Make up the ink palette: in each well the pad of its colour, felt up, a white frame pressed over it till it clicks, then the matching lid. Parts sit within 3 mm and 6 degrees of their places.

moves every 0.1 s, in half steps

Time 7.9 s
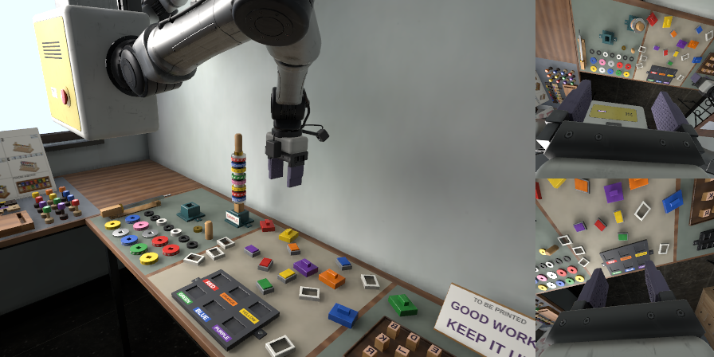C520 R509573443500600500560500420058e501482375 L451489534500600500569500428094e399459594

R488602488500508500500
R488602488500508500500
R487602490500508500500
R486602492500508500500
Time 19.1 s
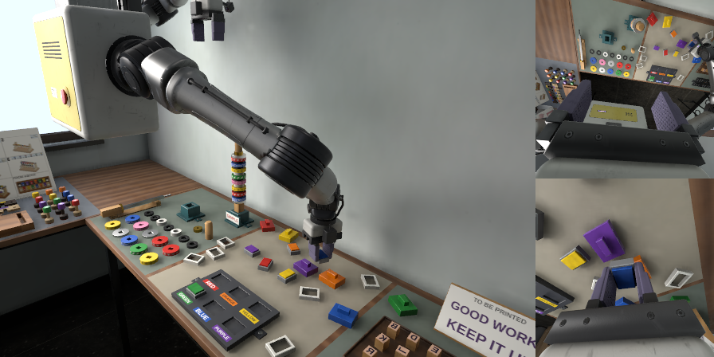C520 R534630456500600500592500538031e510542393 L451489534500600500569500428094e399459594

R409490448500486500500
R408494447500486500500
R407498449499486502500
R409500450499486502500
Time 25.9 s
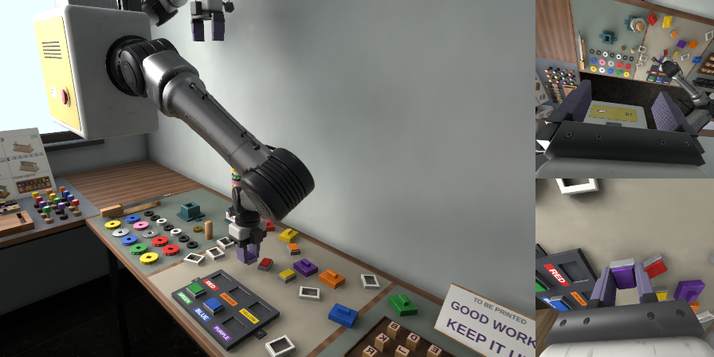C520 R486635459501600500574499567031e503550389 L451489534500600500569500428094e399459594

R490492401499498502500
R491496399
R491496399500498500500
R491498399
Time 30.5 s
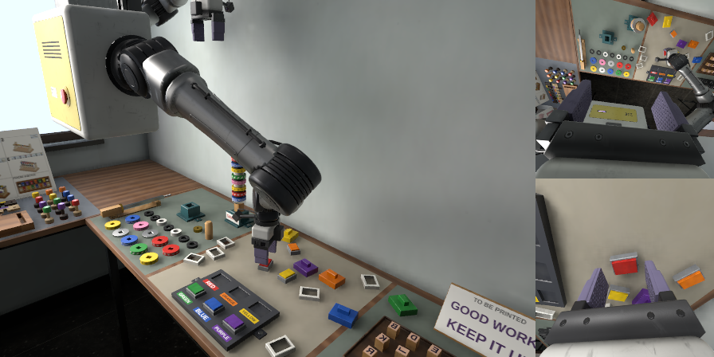C520 R499637466500600500534500594058e506551395 L451489534500600500569500428094e399459594

hold
hold
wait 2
R500520500
R498538499500500500481
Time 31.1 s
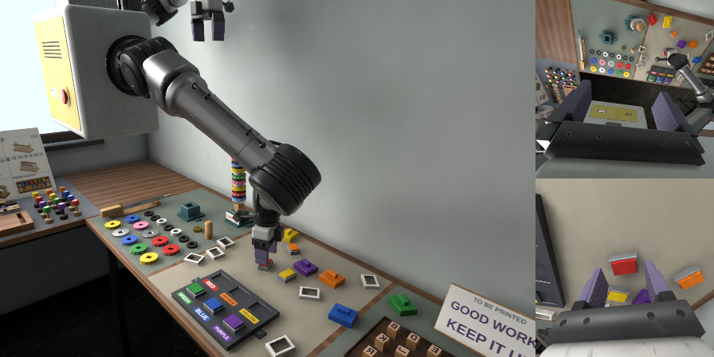C520 R499637466500600500535500594058e506552395 L451489534500600500569500428094e399459594

R498534499
R500518500
hold
hold
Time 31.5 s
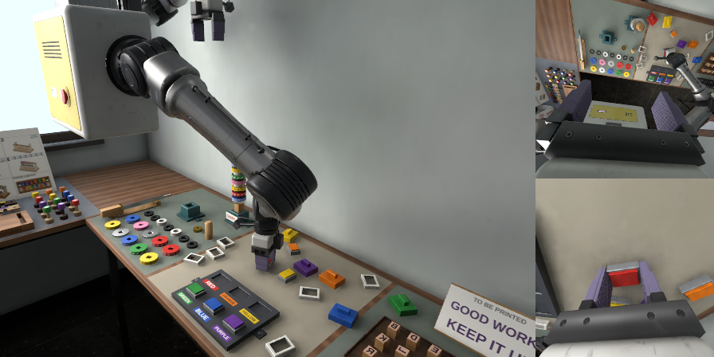C520 R499643466500600500535500594044e505555396 L451489534500600500569500428094e399459594

R500500500
hold
hold
R499486497501492498500
R494474495501482498500
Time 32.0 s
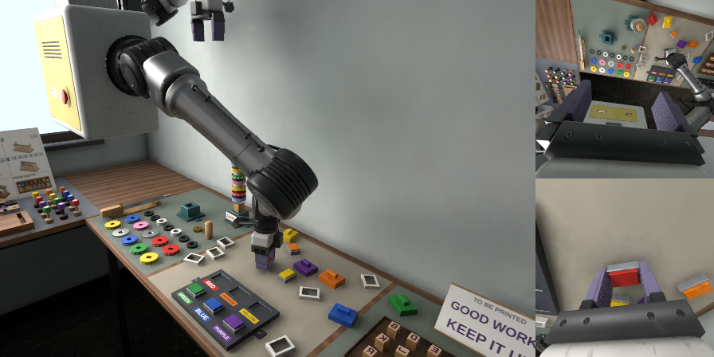C520 R498641465501600500530500595043e505554396 L451489534500600500569500428094e399459594

R485470489500474500500
R474474484499468502500
R467480481499466502500
R466484478500466500500
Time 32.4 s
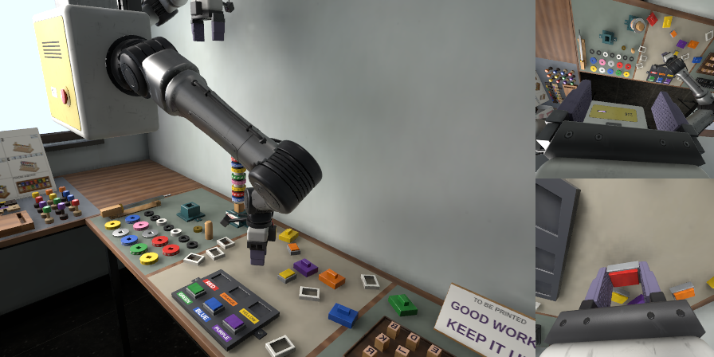C520 R493636462500600500507500600043e506549393 L451489534500600500569500428094e399459594

R465488475500466500500
R466492478500466500500
R464494477500466500500
R464494477500466500500
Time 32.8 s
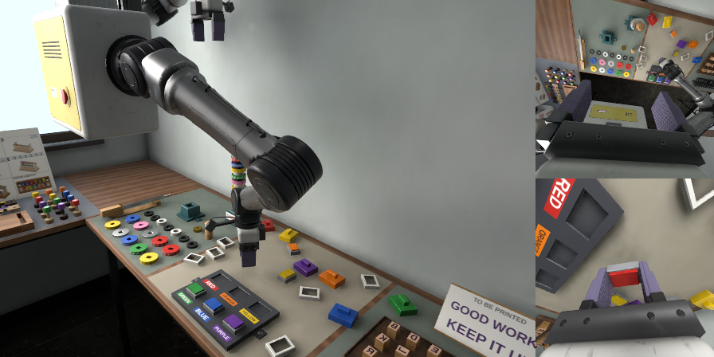C520 R485634456500600500480500598043e506546390 L451489534500600500569500428094e399459594

R465496475500466500500
R464498477499466502500
R462498476499466502500
R462498476500464500500
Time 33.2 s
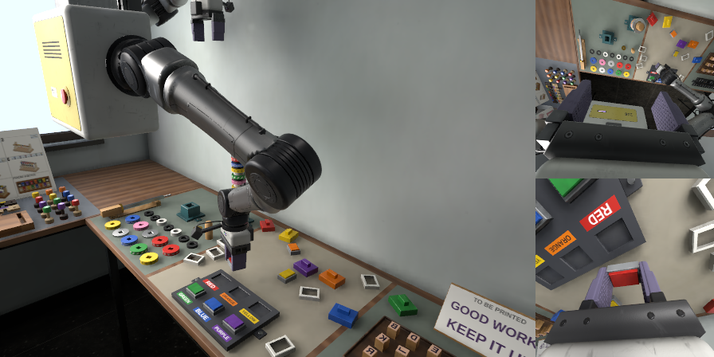C520 R477634451500600500455500589043e505545387 L451489534500600500569500428094e399459594

R464502477500466500500
R464504477500466500500
R470508480500468500500
R475512482500474500500
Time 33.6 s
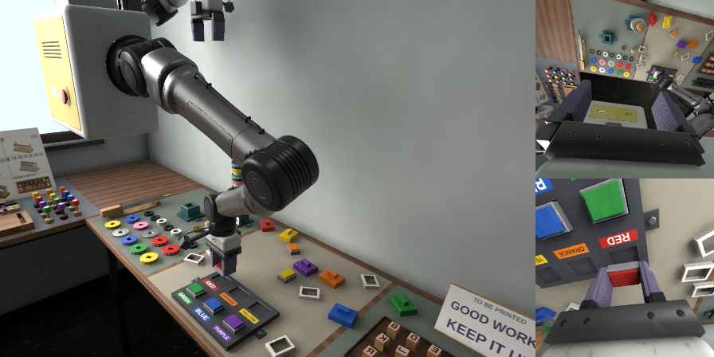C520 R470634447500600500436500577043e504545386 L451489534500600500569500428094e399459594

R484514491500484500500
R495512498
R500508500
R500506500
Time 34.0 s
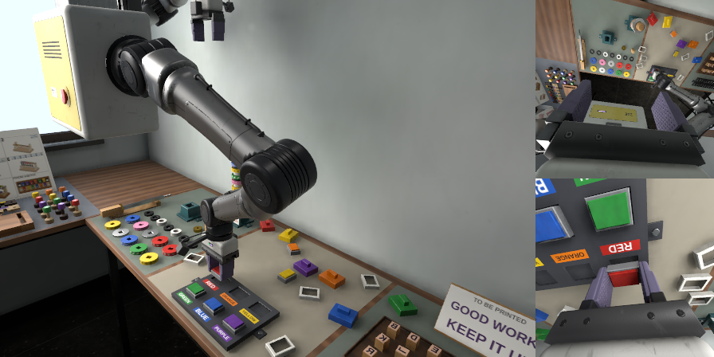C520 R468637445500600500431500572043e503547386 L451489534500600500569500428094e399459594

hold
R500500500
hold
hold
R500510500
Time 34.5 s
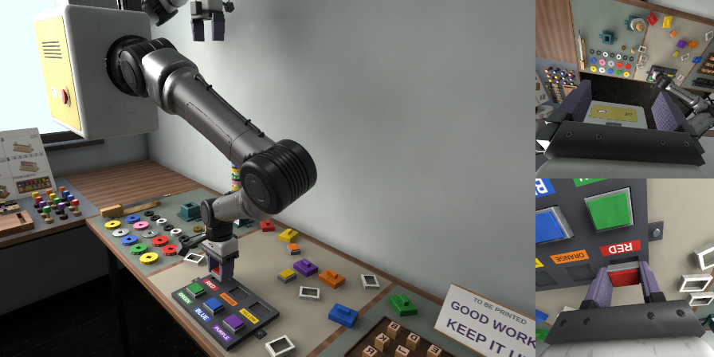C520 R468638445500600500431500572043e503547386 L451489534500600500569500428094e399459594

R500520500
R500520500
R500516500500500500511
R500508500
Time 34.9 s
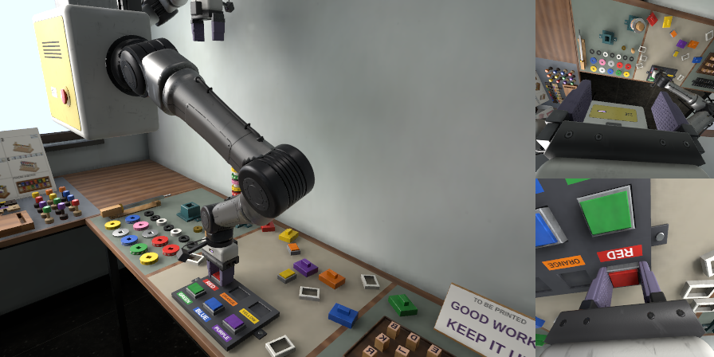C520 R468641445500600500431500572043e502549387 L451489534500600500569500428094e399459594

hold
hold
hold
hold
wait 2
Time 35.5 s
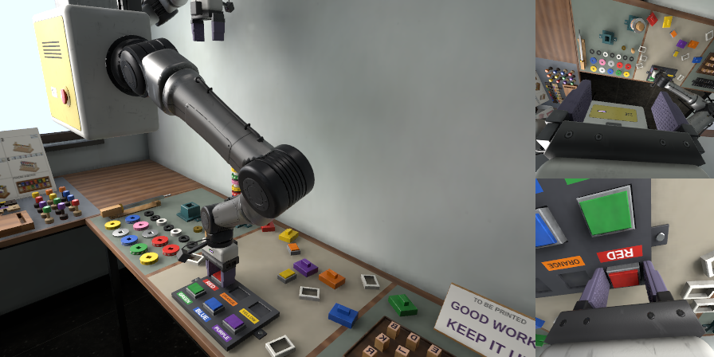C520 R468642445500600500431500572054e502549387 L451489534500600500569500428094e399459594

R502482501500508500500
R506466505500518500492
R515464511500528500500
R525470518500536500500
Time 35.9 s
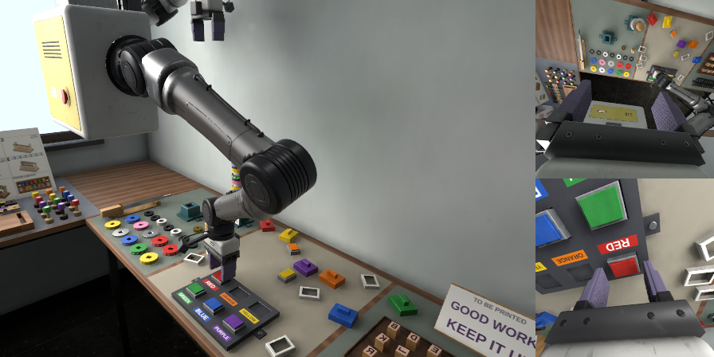C520 R470636446500600500441500581054e503546386 L451489534500600500569500428094e399459594

R529476524500538500500
R532482526500538500500
R532486526500538500500
R534488526500538500500
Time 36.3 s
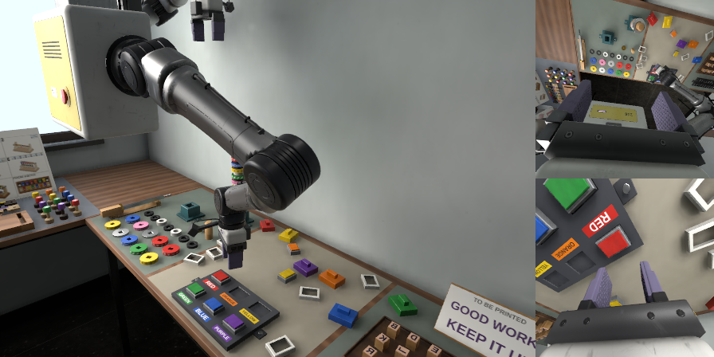C520 R477632452500600500467500594046e505545387 L451489534500600500569500428094e399459594

R536492527500538500500
R536494527500538500500
R533496528500536500500
R535496529500536500500
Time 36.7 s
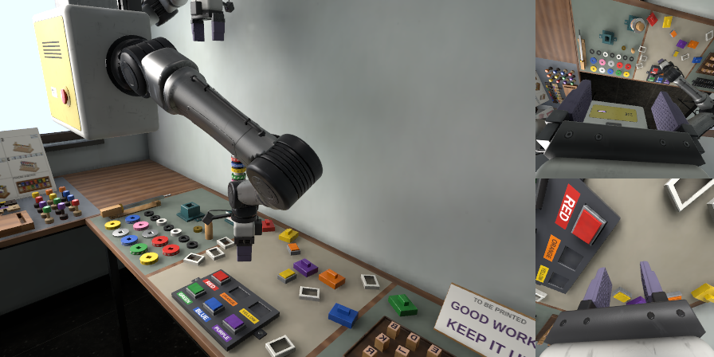C520 R483630457500600500492500600046e506546389 L451489534500600500569500428094e399459594

R535498529501538498500
R536498527501538498500
R536500527500538500500
R536500527500538500500
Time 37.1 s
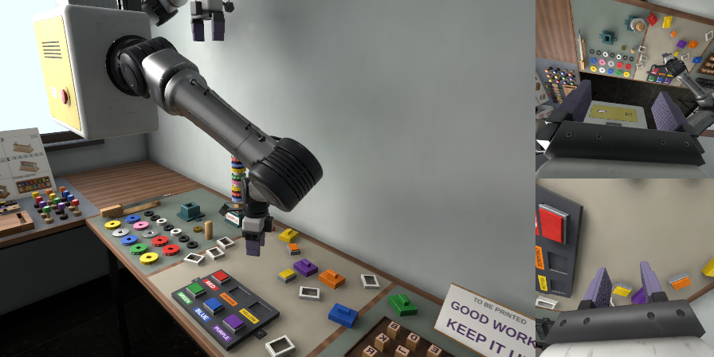C520 R491630464500600500521500598046e507548392 L451489534500600500569500428094e399459594

R535500529500538500500
R535502529500536500500
R536502527500536500500
R536502527500538500500
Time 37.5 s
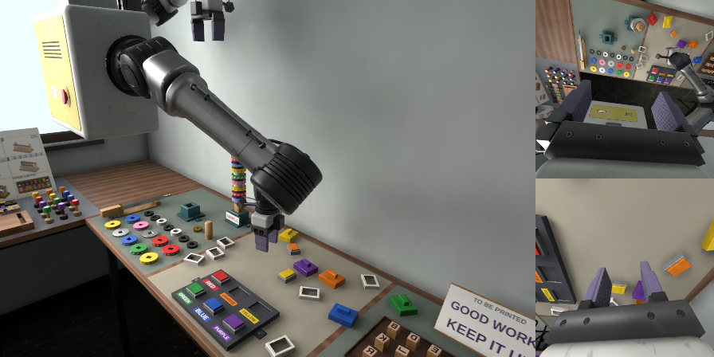C520 R499630470500600500548500588046e507552396 L451489534500600500569500428094e399459594

R534504526500538500500
R535504529501538498500
R533504528501538498500
R536504527500538500500
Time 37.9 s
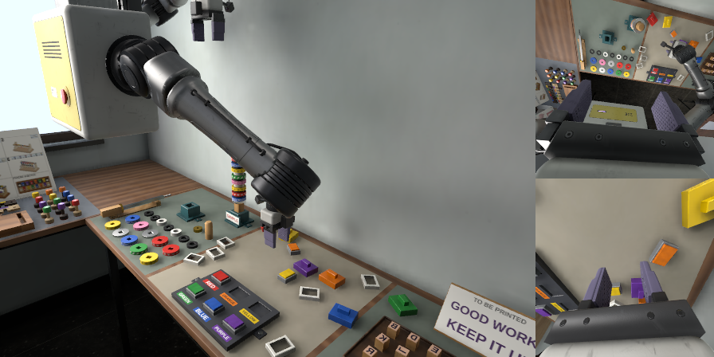C520 R508631477500600500574500567046e507555401 L451489534500600500569500428094e399459594

R536506527500536500500
R535506529500536500500
R534508526500538500500
R534510526500538500500
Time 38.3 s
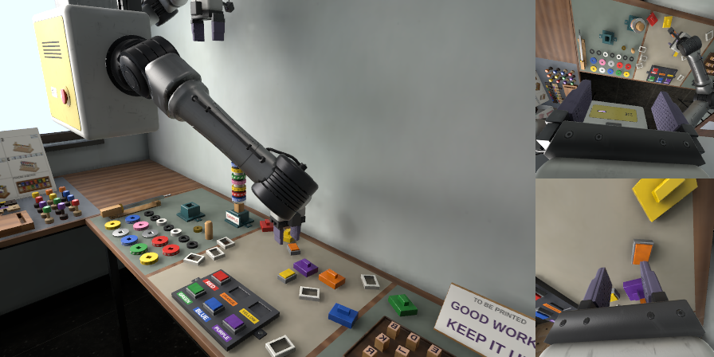C520 R516632483500600500590500544046e507560407 L451489534500600500569500428094e399459594

R529514522500534500500
R524516520500530500500
R512516512501518498500
R505512504
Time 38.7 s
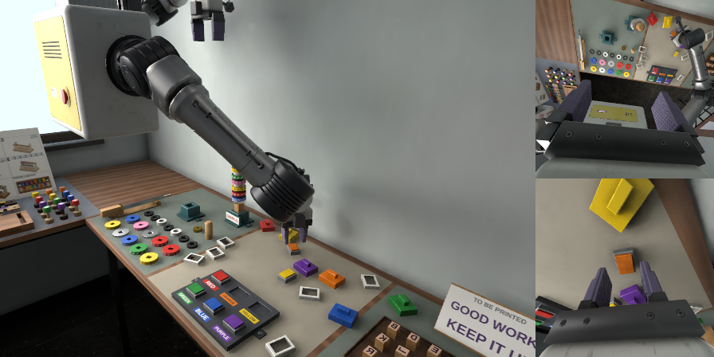C520 R521636488500600500597500523046e506563411 L451489534500600500569500428094e399459594

R500508500
R501504498
R500502500
hold
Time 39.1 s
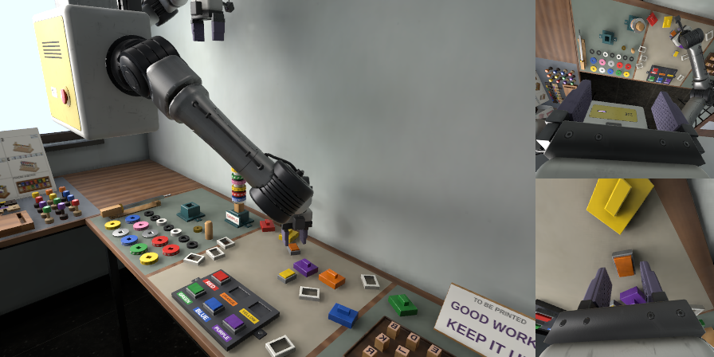C520 R521637488500600500597500523046e506564412 L451489534500600500569500428094e399459594

hold
R501520498
R503538499499500502481
R500532500e499508513
